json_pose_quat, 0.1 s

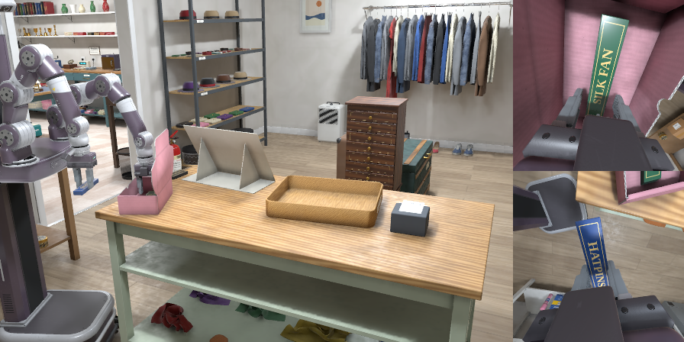R 319 -227 943, -1 1 -100, 100 -1 -1, 33. L 475 36 828, 1 0 -100, -100 -2 -1, 58. Base. Camera 1098 -1895 1514, -8 95 -30, 100 7 -2
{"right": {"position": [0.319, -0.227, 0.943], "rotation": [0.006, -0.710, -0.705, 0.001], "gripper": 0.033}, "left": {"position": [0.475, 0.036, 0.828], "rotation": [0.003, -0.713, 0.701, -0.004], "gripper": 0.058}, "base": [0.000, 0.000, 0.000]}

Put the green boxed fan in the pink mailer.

{"right": {"position": [0.318, -0.227, 0.944], "rotation": [0.005, -0.710, -0.705, 0.001], "gripper": 0.000}, "left": {"position": [0.474, 0.038, 0.879], "rotation": [0.003, -0.719, 0.695, -0.004]}}
